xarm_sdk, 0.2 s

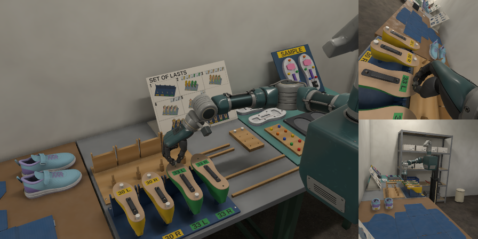R 518 224 140, 0 2 -100, 40 92 2, 4, tips 15 37 124, 24 57 125, 6 55 125, -10 42 56, -22 42 51. Base. Camera -244 702 880, 71 -46 -53, -56 -83 -3
arm.set_servo_cartesian([518.5, 223.7, 140.4, 179.1, -0.6, 156.4])
arm.set_gripper_position(36)
arm.move_thumb(14.5, 36.8, 124.3)
arm.move_index(23.9, 56.8, 125.1)
arm.move_middle(5.7, 54.9, 125.3)
arm.move_ring(-9.8, 42.0, 56.0)
arm.move_little(-21.8, 41.6, 50.7)
base.move(0.0, 0.0, 0.0)

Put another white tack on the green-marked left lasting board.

arm.set_servo_cartesian([519.1, 223.0, 137.2, 179.1, -0.6, 156.4])
arm.set_gripper_position(0)
arm.move_thumb(16.2, 48.7, 120.7)
arm.move_index(22.4, 50.2, 122.6)
arm.move_middle(5.6, 50.1, 123.2)
arm.move_ring(-9.9, 42.2, 55.9)
arm.move_little(-21.1, 40.8, 51.3)
